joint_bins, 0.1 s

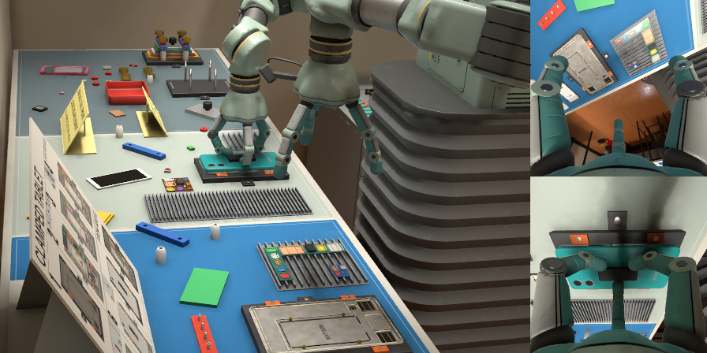R joints 79 47 -96 117 -133 96 72, 421 -214 24, 0 0 -100, -87 49 1, 35, tips 0 -26 132, 22 11 132, -23 13 132. L joints 113 55 -102 121 -110 109 -61, 409 262 221, 0 0 -100, 0 -100 0, 142, tips 0 82 147, 71 -41 147, -71 -41 147. Torso joints 365. Base. Camera 786 1410 696, -23 -89 -39, -97 22 6

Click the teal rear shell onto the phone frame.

128 128 128 128 128 128 128 78 128 128 128 128 128 128 128 128 128 128 128 128 128 128 128 128 255 128 128 128 128 128 128 128 128 128 128 128 128 128
